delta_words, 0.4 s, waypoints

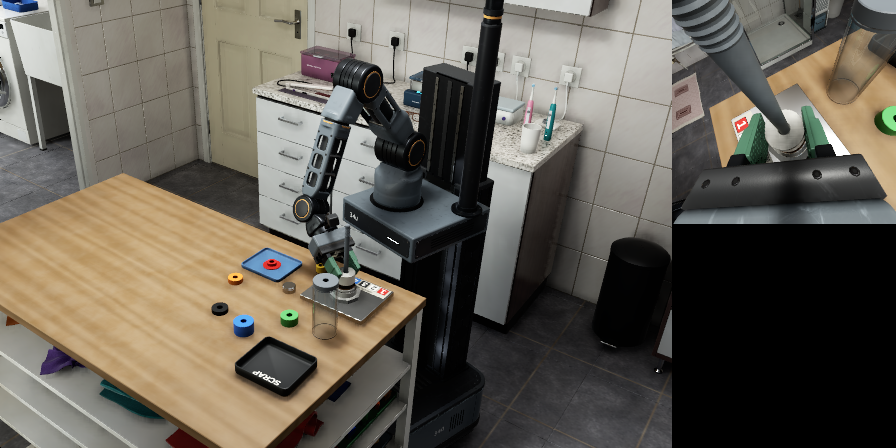R 48 916 1398, 47 50 -73, -84 1 -54, 42. Base. Camera 1001, 1 49 87, 100 -3 0

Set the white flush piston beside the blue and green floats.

R left 2 up 158 near 1 tipaway 0 close 6 B500500500
